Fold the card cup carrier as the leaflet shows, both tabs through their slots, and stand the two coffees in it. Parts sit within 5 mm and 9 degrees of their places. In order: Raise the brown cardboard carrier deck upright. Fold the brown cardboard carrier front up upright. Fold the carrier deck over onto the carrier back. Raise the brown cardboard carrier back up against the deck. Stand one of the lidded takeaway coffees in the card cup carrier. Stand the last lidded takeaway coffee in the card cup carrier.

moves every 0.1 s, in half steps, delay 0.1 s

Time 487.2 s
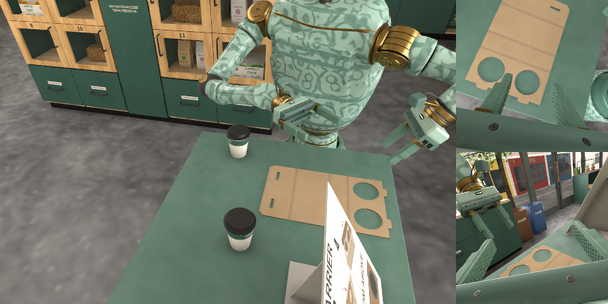C539 R551624422556499417417500444110e475642521 L591637409449586506512501599056e679607438

L495546478493508465500
L492548476493508465500
L487548475493508465500
L482548472493508465500
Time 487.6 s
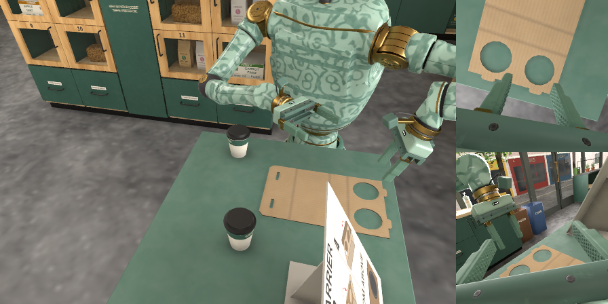C539 R551624422556499417417500444110e475642521 L589646404472596504518501598056e672596429

L477548469492510467500
L477546469491510469500e412458452
L486526482494506482500e441482473
L494508494e479494492
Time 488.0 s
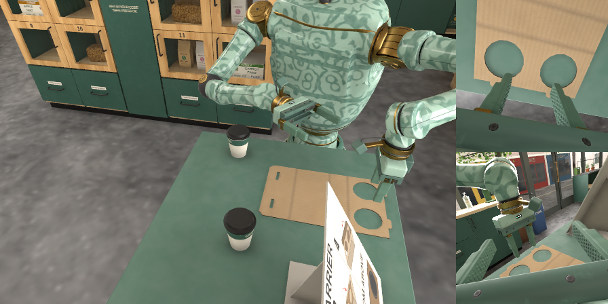C539 R550624422556499417417500444110e475642521 L585657397498600501526500597056e653583417

hold
hold
hold
hold
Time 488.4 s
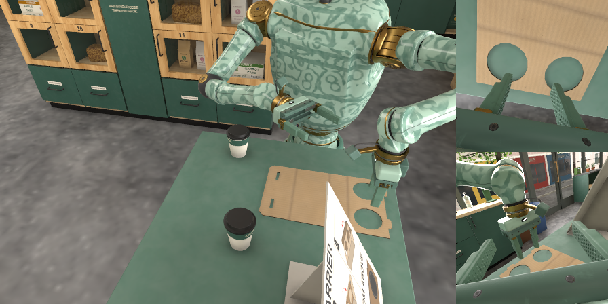C539 R551624422556499417417500444110e475642521 L584658397500600500527500596056e651582416

L501496503
hold
hold
hold
R505508503505500503490 L499524506499498497486
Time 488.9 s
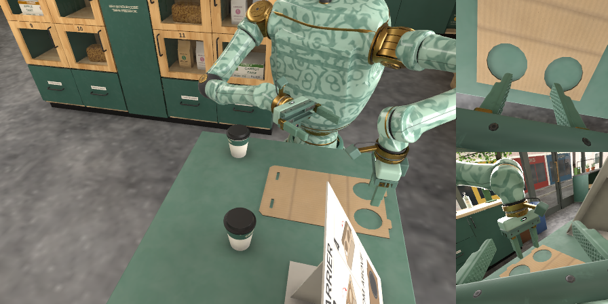C539 R551624422556499417417500444110e475642521 L584658397499600500526500596056e651582416

R507520504510500506500 L496548510
R508524503512500507500 L495548508
R510524504511500509500 L497536508
R511524505511498509500 L499522506
